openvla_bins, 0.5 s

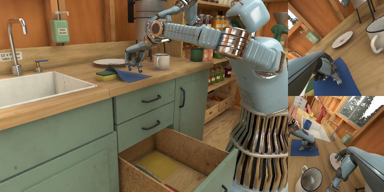R 88 -345 1135, 0 95 32, -100 1 -3, 108, tips 16 23 126, 25 155 127, 7 155 127, -11 156 122, -28 156 103. L -43 -133 1008, 0 95 32, 77 21 -61, 23, tips 16 -56 128, 16 -121 128, 7 -70 82, -9 -63 72, -20 -61 63. Camera 1113, 0 -95 -32

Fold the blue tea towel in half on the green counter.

128 128 128 128 128 128 255 128 128 128 128 128 128 128 128 128 128 128 128 128 128 128 128 128 128 128 128 128 53 128 128 128 128 128 128 128 128 128 128 128 128 128 128 128
